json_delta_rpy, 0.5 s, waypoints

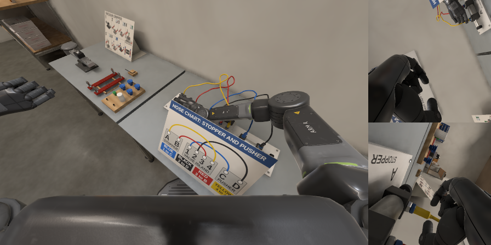R 602 3 97, 96 0 -29, 2 100 3, 15, tips 16 26 106, 17 69 108, 7 44 67, -10 42 59, -22 41 54. L 373 450 367, 96 -2 -28, 0 100 -6, 16, tips 17 -26 106, 17 -69 108, 6 -44 74, -10 -40 66, -21 -39 60. Base. Head 0 56. Camera 68 3 639, 55 0 -84, 0 -100 0

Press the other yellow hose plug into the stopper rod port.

{"right": {"position": {"x": -14.1, "y": 6.7, "z": 55.3}, "rotation": {"roll": -2.0, "pitch": 18.2, "yaw": 12.5}, "grip": 0.17, "thumb": {"thumb_x": 1.2, "thumb_y": -1.0, "thumb_z": -0.1}, "index": {"index_x": -0.3, "index_y": -0.3, "index_z": 0.2}, "middle": {"middle_x": 0.0, "middle_y": 0.0, "middle_z": 6.8}, "ring": {"ring_x": 0.0, "ring_y": -0.6, "ring_z": 5.0}, "little": {"little_x": 0.7, "little_y": -1.1, "little_z": 5.2}}, "left": {"position": {"x": -0.2, "y": 0.2, "z": 0.0}, "rotation": {"roll": 0.1, "pitch": 0.0, "yaw": 0.0}, "thumb": {"thumb_x": 0.3, "thumb_y": 0.4, "thumb_z": -0.2}, "index": {"index_x": 0.3, "index_y": -0.2, "index_z": -0.1}, "middle": {"middle_x": 0.0, "middle_y": 0.0, "middle_z": -0.1}, "ring": {"ring_x": 0.0, "ring_y": 0.0, "ring_z": -0.3}, "little": {"little_x": -0.6, "little_y": -0.1, "little_z": -0.4}}, "base": {"forward": 0.1, "left": 0.0, "turn_left": 0.0}, "head": {"pan": 0.0, "tilt": -0.2}}
